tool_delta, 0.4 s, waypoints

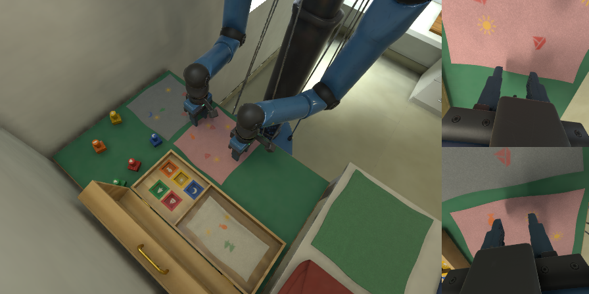R -42 744 508, 0 100 0, 67 0 74, 40. L 111 744 367, 0 100 0, 67 0 74, 40. Base. Camera 804, 5 89 46, 100 -6 0

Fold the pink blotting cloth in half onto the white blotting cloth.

R500499546500501499500 L499502547501501499500 B500500500
